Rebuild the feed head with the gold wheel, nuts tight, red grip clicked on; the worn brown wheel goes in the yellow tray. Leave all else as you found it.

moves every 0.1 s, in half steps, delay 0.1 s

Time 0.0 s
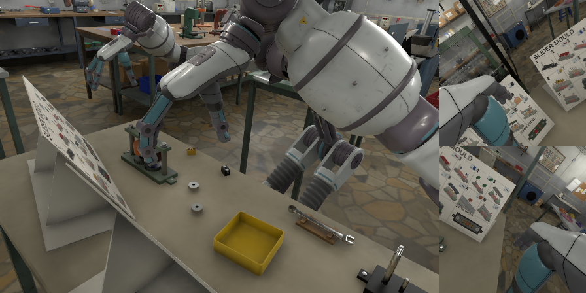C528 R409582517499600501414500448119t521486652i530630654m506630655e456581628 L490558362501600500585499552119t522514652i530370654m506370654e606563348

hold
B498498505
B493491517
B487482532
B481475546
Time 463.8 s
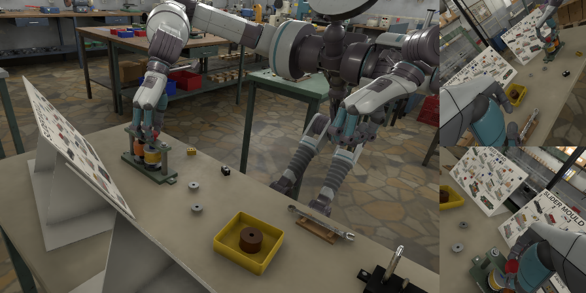C528 R458595444499600500464499407025t522533653i531580654m506577654e461521583 L581575401500600500592500538010t524463633i526420635m509446593e718540408

Rt501514496i499491497m500495498
Rt500501500i500499500m500499500
Rt500499500i500501500m500501500
R500502500
Rt500500499i500501500m500501500
Ri500501500m500502500
Rt500496500i500505500m500506500
Rt500492501i499510500m500513500
Rt500489501i499511500m500514500
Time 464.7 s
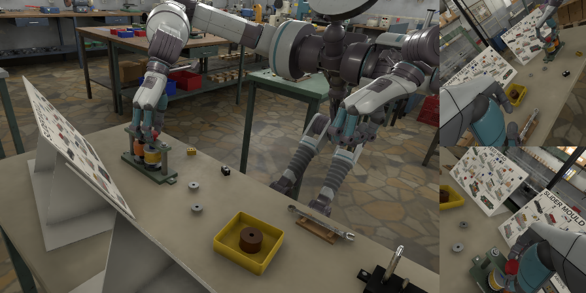C528 R458595444499600500464500407033t521530652i531585655m506582654e461521583 L581575401500600500592500538010t524463633i526420635m509446593e718540408

Rt500491500i499509500m500512500
Rt500495500m500506500
hold
hold
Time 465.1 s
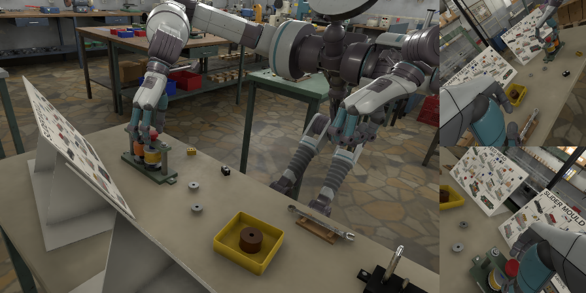C528 R458595444499600500464500407056t521520653i530596655m506596654e461521583 L581575401500600500592500538010t524463633i526420635m509446593e718540408

hold
R500494500t500501500
R500484500
R500466500e501494506
R501446504e504488507
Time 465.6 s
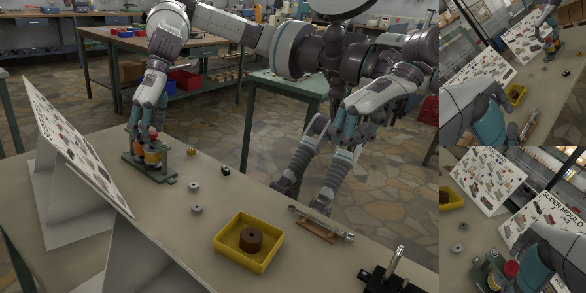C528 R457593444499600500464500407055t521520653i530596655m506596654e461520583 L581575401500600500592500538010t524463633i526420635m509446593e718540408

R498440525e505488530
R493446559
R485458587
R483470604
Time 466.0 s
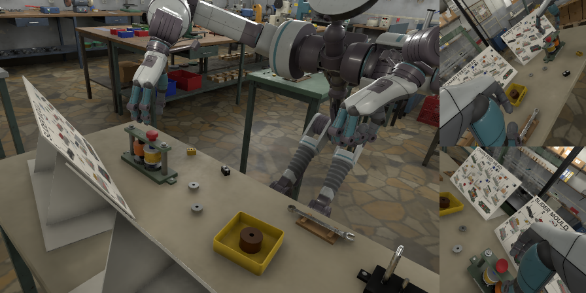C528 R456580455498600500464499407055t521520653i530596655m506596654e463519595 L581575401500600500592500538010t524463633i526420635m509446593e718540408

R482474611
R484476610
R485478606e521536600
R484480600e521544592
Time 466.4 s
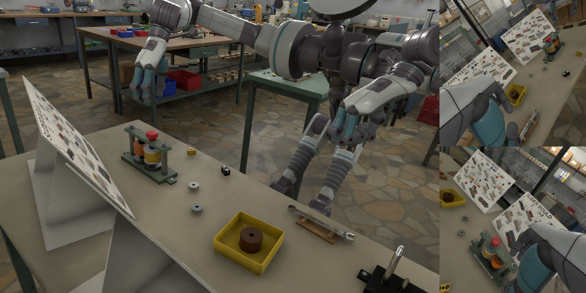C528 R452575475498600499464499407055t521520653i530596655m506596654e465522613 L581575401500600500592500538010t524463633i526420635m509446593e718540408

R486484581
R490488554
R496494528
hold
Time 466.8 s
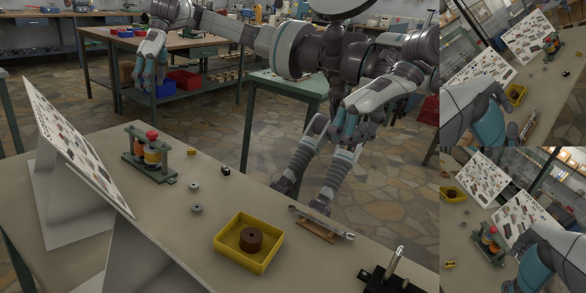C528 R450572491498600500464499407055t521520653i530596655m506596654e470530630 L581575401500600500592500538010t524463633i526420635m509446593e718540408

hold
R498502500
hold
hold
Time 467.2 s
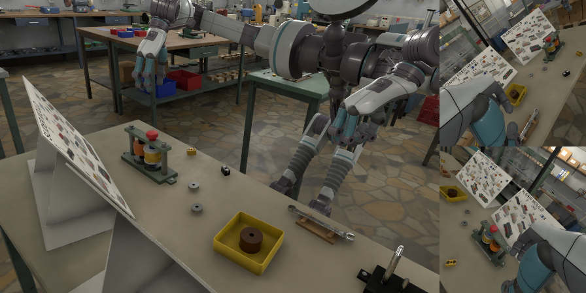C528 R450572491498600500464500407055t521520653i530596655m506596654e470530630 L581575401500600500592500538010t524463633i526420635m509446593e718540408

hold
hold
hold
hold
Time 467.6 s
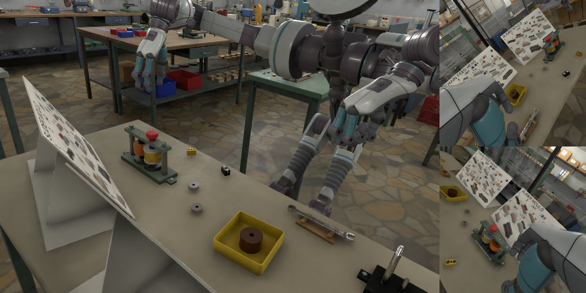C528 R450572491498600500464500407055t521520653i530596655m506596654e470530630 L581575401500600500592500538010t524463633i526420635m509446593e718540408

hold
hold
hold
hold
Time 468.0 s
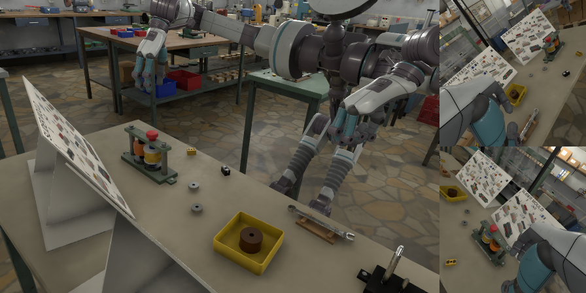C528 R450572491498600500464500407055t521520653i530596655m506596654e470530630 L581575401500600500592500538010t524463633i526420635m509446593e718540408

done
